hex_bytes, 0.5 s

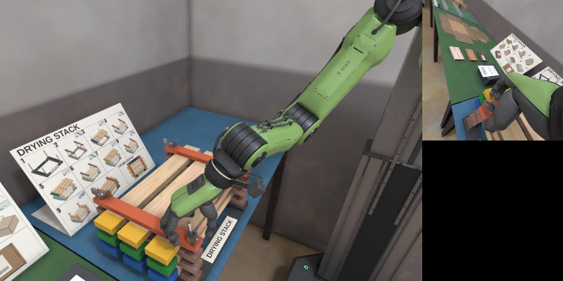R -28 434 362, 2 100 -1, -98 2 -20, 54, tips 14 12 125, 24 81 125, 6 82 126, -10 40 66. Base. Camera 609, 1 50 87, 100 -3 0

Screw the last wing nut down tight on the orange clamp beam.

8FEA2E7EE7DD7EC753704800800800800800800800800800800800800800800800
